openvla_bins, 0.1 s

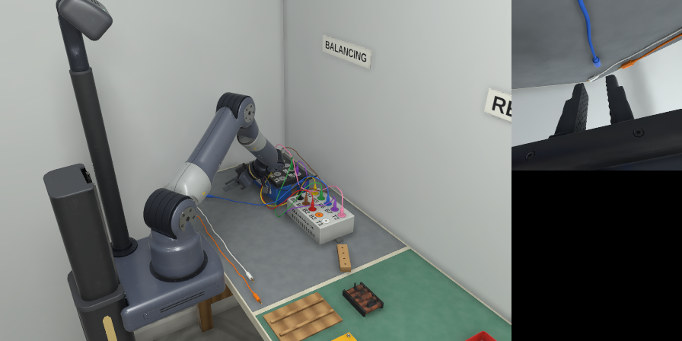R -107 59 1744, -77 43 48, -25 49 -84, 23. Base. Camera 966, -4 -87 -49

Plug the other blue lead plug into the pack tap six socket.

115 131 133 128 131 130 45 128 128 128
